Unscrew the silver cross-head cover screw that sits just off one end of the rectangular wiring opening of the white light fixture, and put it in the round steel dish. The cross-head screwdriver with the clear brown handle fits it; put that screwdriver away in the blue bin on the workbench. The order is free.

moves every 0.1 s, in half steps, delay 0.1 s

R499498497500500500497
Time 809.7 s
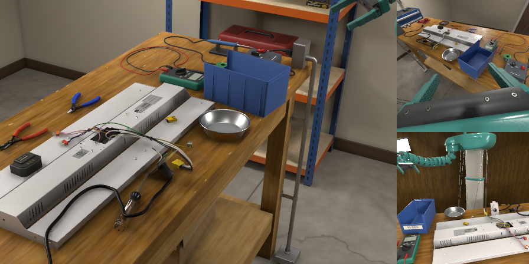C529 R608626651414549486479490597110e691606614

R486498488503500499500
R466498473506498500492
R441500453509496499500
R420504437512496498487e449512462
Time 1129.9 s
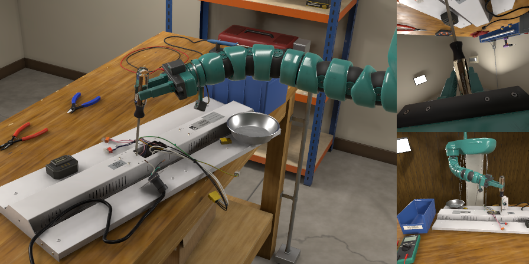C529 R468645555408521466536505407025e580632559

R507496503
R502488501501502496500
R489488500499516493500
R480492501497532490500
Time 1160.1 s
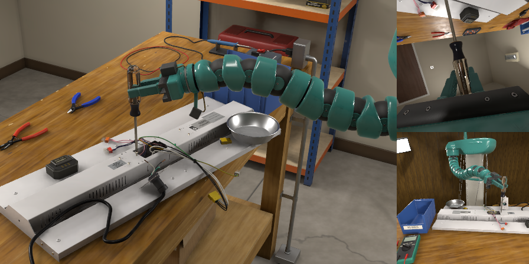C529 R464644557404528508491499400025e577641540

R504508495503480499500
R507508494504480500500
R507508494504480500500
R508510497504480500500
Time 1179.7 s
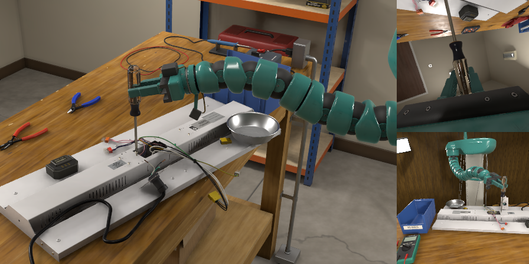C529 R464644557403525507493499400025e577643539

R503510497503482499500
R505508498503480499500
R506508496504480501500
R509508495504480501500
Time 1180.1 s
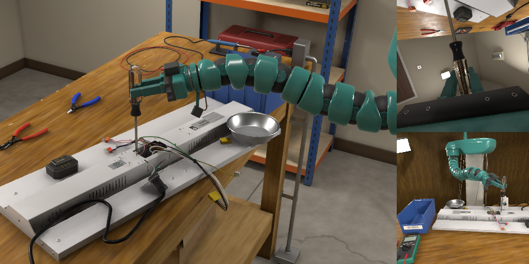C529 R464644557403523494506499400025e579641547

R509510495504478501500
R509510493506476502500
R511510494506476502500
R511510494506476502500
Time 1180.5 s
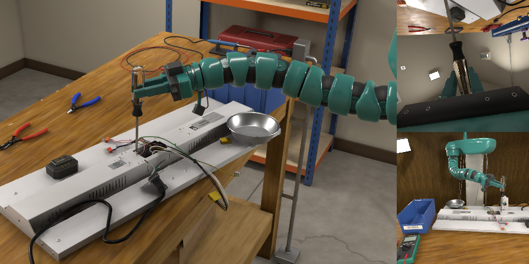C529 R466644556404518479522501402025e581639554

R511512494506478502500
R509510495506482502500
R506508496504490500500
hold
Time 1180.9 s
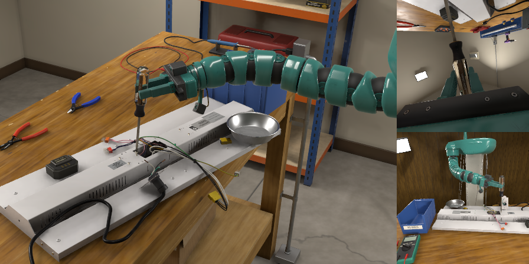C529 R468644555407515466535504406025e581636559

hold
R502508501
hold
R500502500
R500492500
R496490500500508494500
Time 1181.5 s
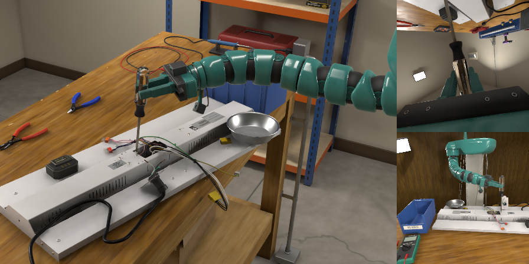C529 R468644555407515466536505407025e580635559

R490490503497524490500
R487496501496536490500
R488492504497540492500e502514451
R490498503498540495500e498520441
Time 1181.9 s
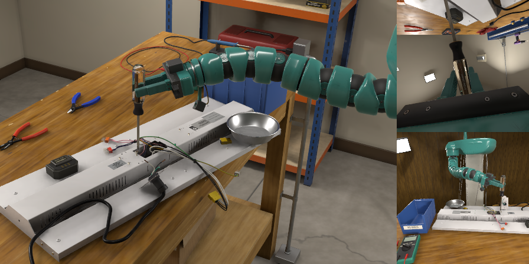C529 R466643556405522479522502402025e581636555

R490496503498540495500e487524430
R492498503500544496500e478524420
R496500505501548498500
R500502504501552498500e477518402
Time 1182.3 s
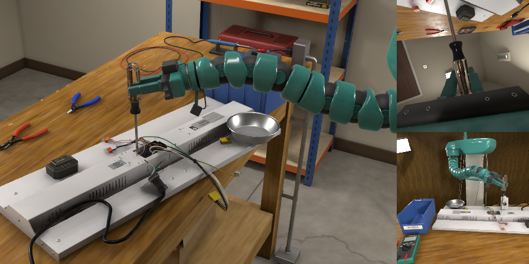C529 R463642557404526507493500400025e578640542

R506498502502554501500
R513496501502558505500e472498398
R520498499503560510500e472490398
R523494496502556512500e472474403
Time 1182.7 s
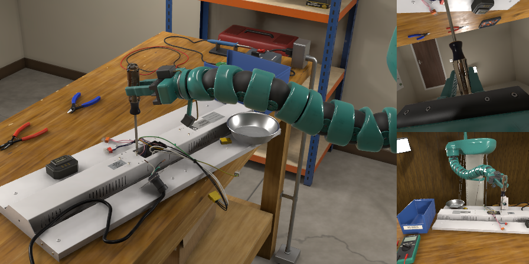C529 R464643558413525542457500410025e573642522

R525494497501550513500e474460416
R523498496502538512500e479458440
R516496498501520507500
R509500499
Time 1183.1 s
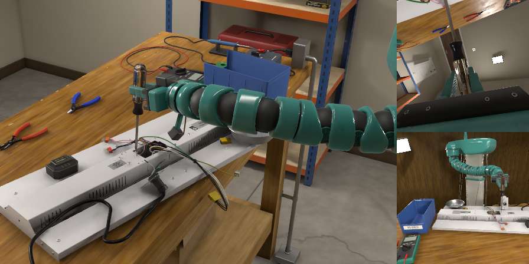C529 R468642557430517569429496429025e568636506

hold
hold
R503502497
R503506497
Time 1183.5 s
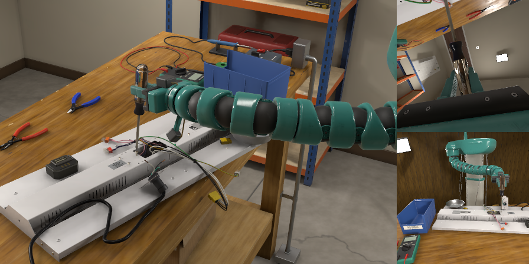C529 R468642557432516571427495431025e567635504

R503510497501500503500
R503512499502500501500
R500510500501496498500
R497508503500488496500
